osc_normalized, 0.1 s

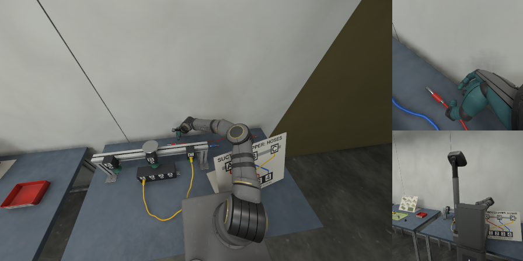R 594 194 66, -23 34 -91, 97 10 -21, 15, tips 14 20 91, 14 59 92, 5 37 62. Base. Head -9 49. Camera 18 147 783, 65 -10 -75, -15 -99 0

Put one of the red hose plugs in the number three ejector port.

[-0.001, -0.003, -0.022, 0.000, 0.000, 0.000, 0.64, 0.000, 0.000, 0.000, 0.000, 0.000, 0.000, 0.000, 0.000, 0.000, 0.000, 0.000, 0.000, 0.000, 0.000]
